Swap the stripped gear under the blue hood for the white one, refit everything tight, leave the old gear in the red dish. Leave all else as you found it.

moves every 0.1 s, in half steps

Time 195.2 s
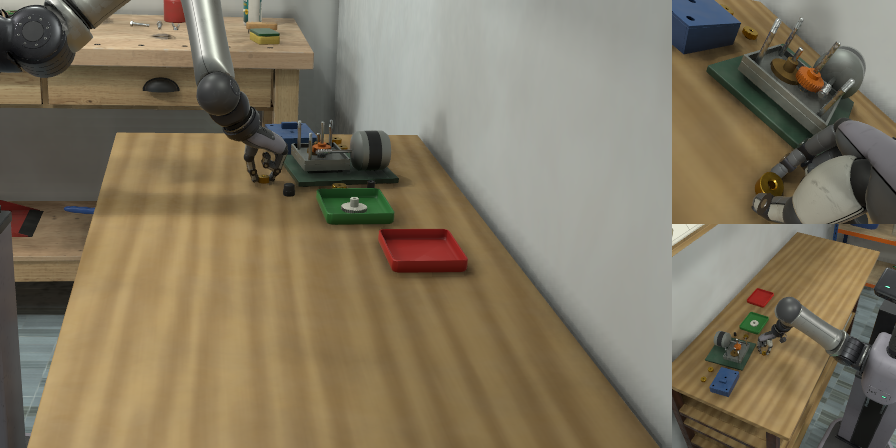C520 R472634682491596527594499534010t513524604i513554606m506538553r492536547e430537701

Rt500497500i500503500
Rt500496500i500504500
Rt500492500i500509500m500500502r500499502
Rt500487500i500510500m500499506r500499504
Rt500487500i500510500m500498506r500499504
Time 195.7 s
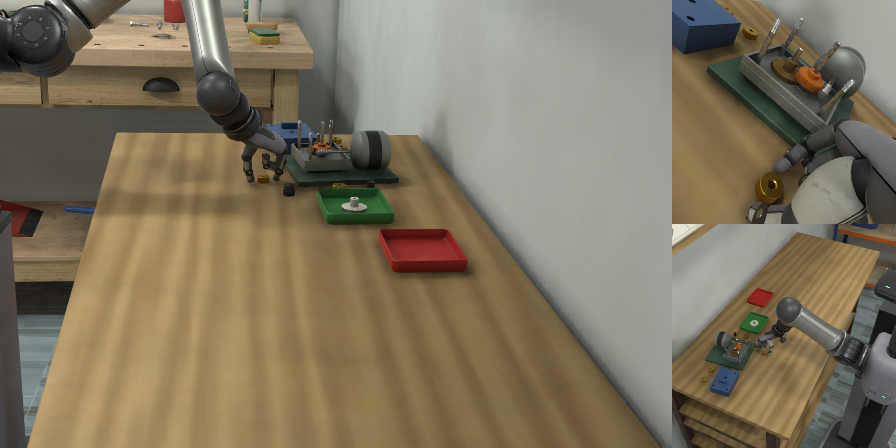C520 R472634682491596527594499534024t513514604i513564606m506537556r492535550e430537701

Rt500489500i500504500m500499506r500499505
Rm500500504r500499504
Rm500501503r500499503
Rt500500499r500500502
R498484499t500508500i500495499
R498462499t500512500i500491499m500500497r500500498
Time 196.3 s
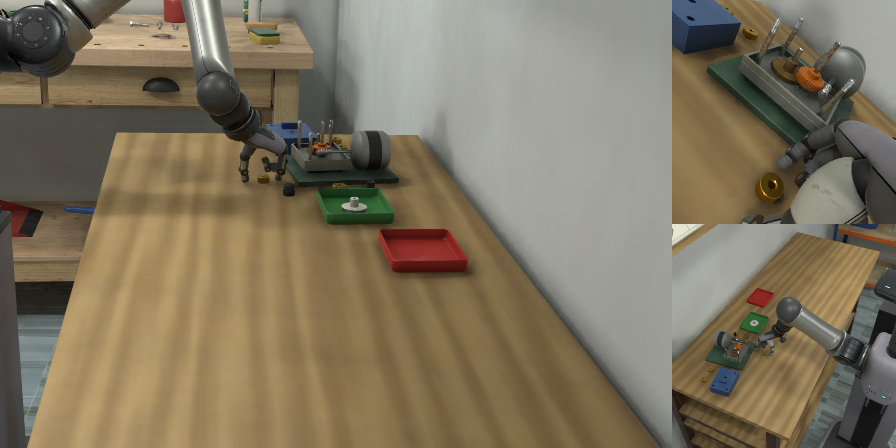C520 R472634682491596527594499534031t513508604i513566606m506537562r492534555e430537701

R499434502t500511500i501492499
R501412504t500500501i500504500m500500501r500500501
R508398509500502500500t500496500
R517392513
R535398523500504500500
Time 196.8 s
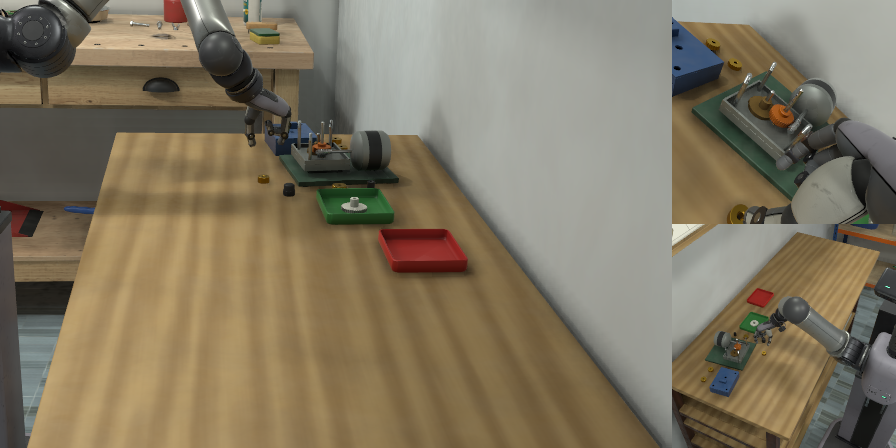C520 R474616683491596527594499533026t513513605i513566605m506537562r492534556e419529706

R557410540500506500500e467492528
R579438555502508501500e490510526
R597474567501510502500
R593506566501510502500
R574526552502508501500
